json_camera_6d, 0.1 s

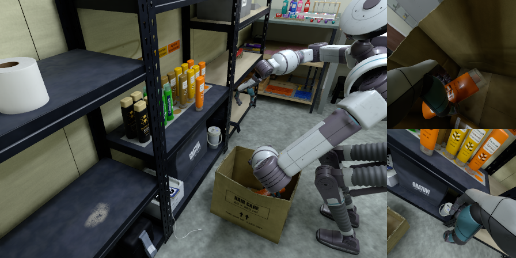R 336 -168 1623, 14 86 49, -87 -13 47, 51, tips 22 22 153, 30 93 154, 5 94 155. L 448 378 1493, 6 74 67, -36 -61 71, 56, tips 22 -20 153, 30 -96 154, 6 -97 154. Base. Camera 1339, 0 -83 -55
{"right": {"position": [0.336, -0.168, 1.623], "rotation": [-0.472, 0.488, -0.734, -0.871, -0.130, 0.474], "gripper": 0.051, "thumb": [0.022, 0.022, 0.153], "index": [0.030, 0.093, 0.154], "middle": [0.005, 0.094, 0.155]}, "left": {"position": [0.448, 0.378, 1.493], "rotation": [-0.932, 0.279, -0.230, -0.357, -0.609, 0.708], "gripper": 0.056, "thumb": [0.022, -0.020, 0.153], "index": [0.030, -0.096, 0.154], "middle": [0.006, -0.097, 0.154]}, "base": [0.000, 0.000, 0.000]}

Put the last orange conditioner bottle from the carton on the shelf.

{"right": {"position": [0.343, -0.169, 1.624], "rotation": [-0.540, 0.481, -0.691, -0.825, -0.138, 0.548], "gripper": 0.051, "thumb": [0.022, 0.022, 0.153], "index": [0.030, 0.094, 0.154], "middle": [0.005, 0.094, 0.154]}, "left": {"position": [0.432, 0.315, 1.473], "rotation": [-0.915, 0.342, -0.215, -0.388, -0.597, 0.703], "gripper": 0.041, "thumb": [0.024, -0.055, 0.145], "index": [0.030, -0.072, 0.149], "middle": [0.006, -0.084, 0.151]}, "base": [0.000, 0.000, 0.000]}
